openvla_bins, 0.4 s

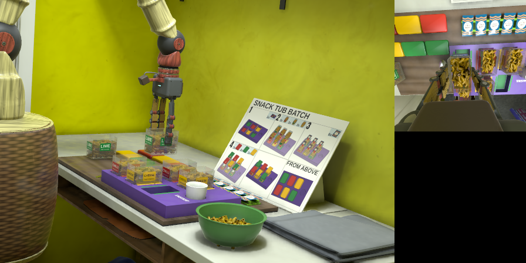R -105 11 1975, -10 98 19, 56 21 -80, 52. Base. Camera 1314, 9 -98 -18

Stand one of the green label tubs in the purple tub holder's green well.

132 142 125 128 128 128 79 128 128 128
